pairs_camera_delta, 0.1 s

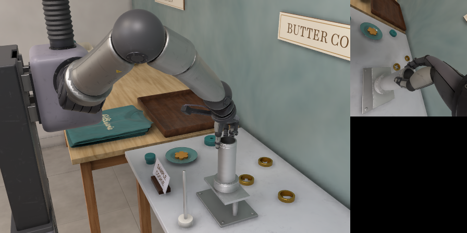R 137 72 1005, 3 91 40, 47 -37 80, 35, tips 24 18 104, 20 64 105, 5 68 105, -9 36 47. Base. Camera 1488, -3 -91 -40

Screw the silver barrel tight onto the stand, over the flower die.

position x=+5 y=+1 z=-3 rotation rx=+0.0 ry=+1.0 rz=+0.1 grip=-3 thumb thumb_x=-9 thumb_y=-4 thumb_z=+1 index index_x=+1 index_y=+0 index_z=+0 middle middle_x=+1 middle_y=-1 middle_z=+0 ring ring_x=+0 ring_y=+0 ring_z=+0 | base forward=+0 left=+0 turn_left=+0.0
